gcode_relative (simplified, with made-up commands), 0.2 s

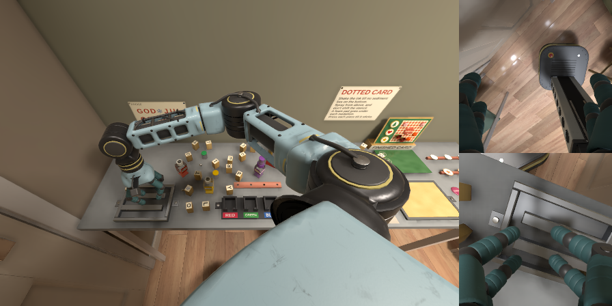R 474 -61 72, -13 7 -99, 41 91 1, 32, tips 19 -24 131, 19 24 131, -19 23 131, -19 -24 131. L 282 259 297, 0 0 -100, 0 -100 0, 112, tips 19 66 131, 19 -66 131, -19 -66 131, -19 66 131. Base. Head -46 50. Camera 108 -54 595, 45 -46 -77, -71 -70 0

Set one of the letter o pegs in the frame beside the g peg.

T1 G91 G1 X-21.0 Y-9.8 Z1.2 A2.2 B3.0 C-21.6 S32.0
